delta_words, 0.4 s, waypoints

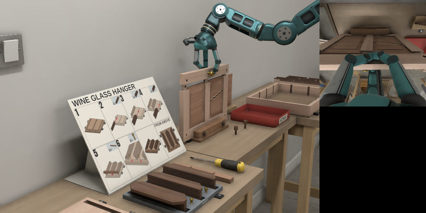R 184 323 1709, 3 100 -5, 91 -1 42, 9, tips 0 -5 149, 5 3 152, -24 14 152. Base. Camera 574, 0 26 96, 100 1 0

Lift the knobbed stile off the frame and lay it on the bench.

R up 10 near 2 tipaway 0 open 34t500530474i460477451m545474461 B500500500
